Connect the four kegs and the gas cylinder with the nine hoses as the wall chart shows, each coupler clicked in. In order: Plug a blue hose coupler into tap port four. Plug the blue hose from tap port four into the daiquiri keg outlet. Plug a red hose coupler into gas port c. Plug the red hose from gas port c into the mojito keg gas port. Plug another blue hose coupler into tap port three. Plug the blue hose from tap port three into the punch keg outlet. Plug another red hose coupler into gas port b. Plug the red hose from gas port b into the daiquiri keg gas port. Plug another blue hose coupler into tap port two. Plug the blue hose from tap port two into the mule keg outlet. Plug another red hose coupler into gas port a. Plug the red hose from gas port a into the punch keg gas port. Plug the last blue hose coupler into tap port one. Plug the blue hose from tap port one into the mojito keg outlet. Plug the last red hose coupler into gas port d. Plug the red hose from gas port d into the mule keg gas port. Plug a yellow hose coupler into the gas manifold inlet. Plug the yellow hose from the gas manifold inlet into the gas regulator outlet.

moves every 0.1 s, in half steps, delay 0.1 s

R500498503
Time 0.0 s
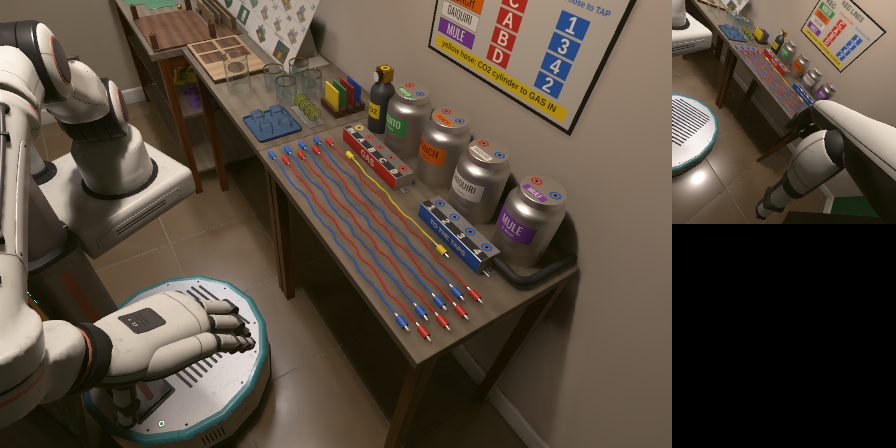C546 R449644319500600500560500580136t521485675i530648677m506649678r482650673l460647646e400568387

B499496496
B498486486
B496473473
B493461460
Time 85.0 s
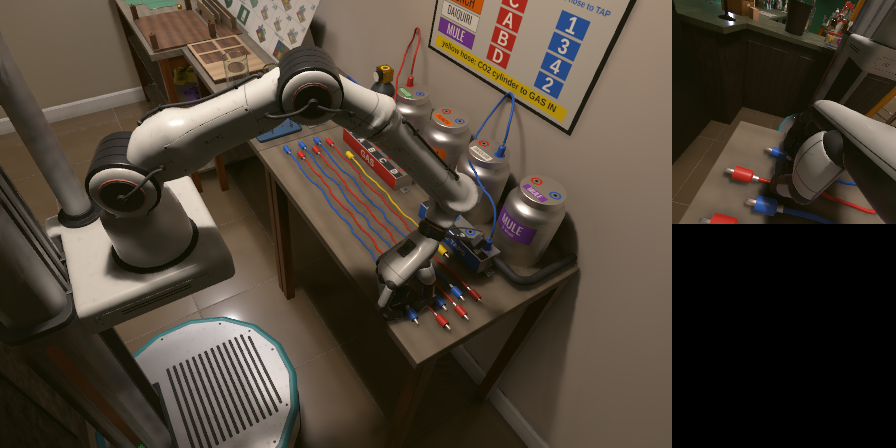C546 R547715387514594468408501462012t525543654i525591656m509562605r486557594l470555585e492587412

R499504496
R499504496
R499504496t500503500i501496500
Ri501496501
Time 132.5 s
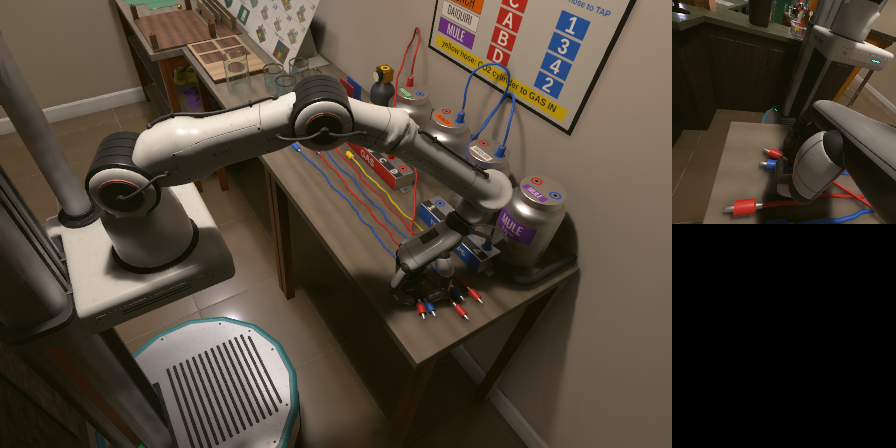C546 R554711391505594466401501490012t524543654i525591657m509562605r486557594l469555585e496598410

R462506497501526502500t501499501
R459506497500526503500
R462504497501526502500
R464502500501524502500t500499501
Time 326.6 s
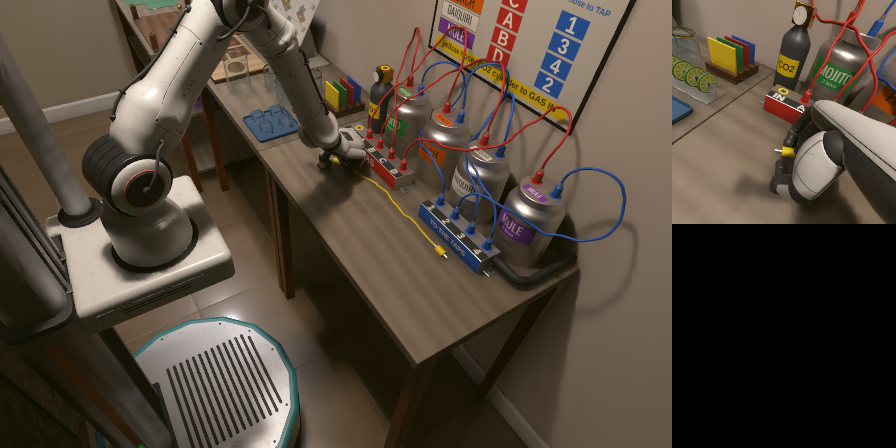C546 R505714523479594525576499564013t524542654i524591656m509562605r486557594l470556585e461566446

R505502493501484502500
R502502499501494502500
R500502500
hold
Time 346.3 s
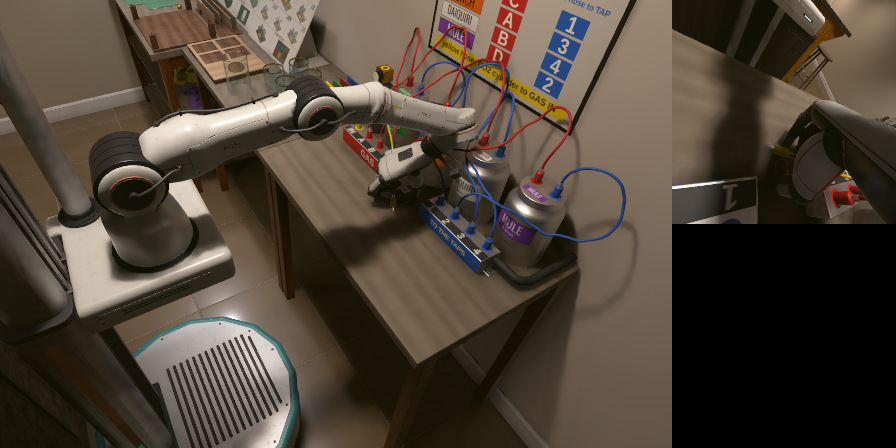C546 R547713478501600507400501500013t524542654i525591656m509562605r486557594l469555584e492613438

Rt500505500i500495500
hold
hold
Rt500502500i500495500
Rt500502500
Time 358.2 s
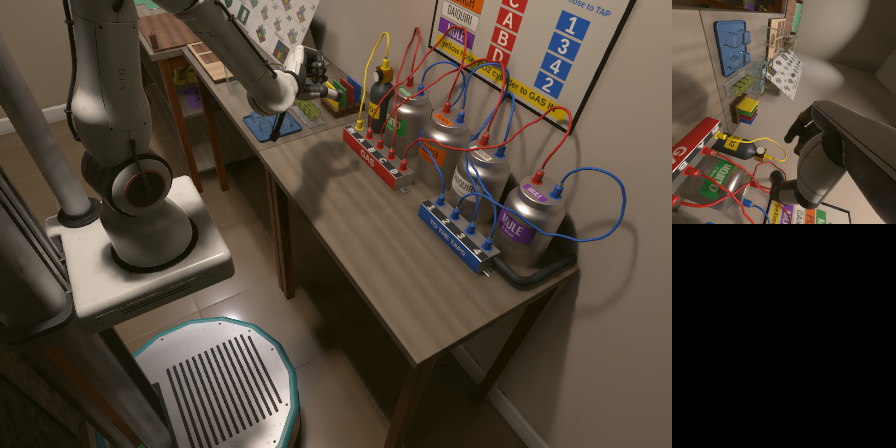C546 R501646520579537549450494586038t521526665i521607667m509562605r486557594l470555585e426538414

hold
hold
hold
hold
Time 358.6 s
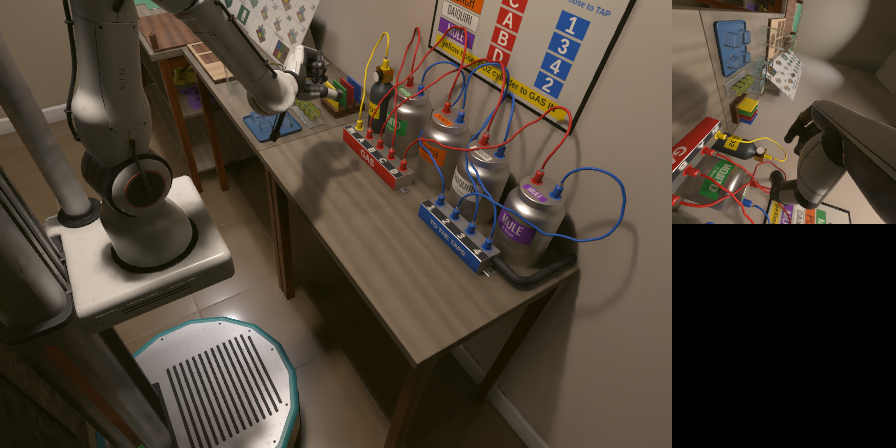C546 R501646520579537549450494586038t521526665i521607667m509562605r486557594l470555585e426538414

done
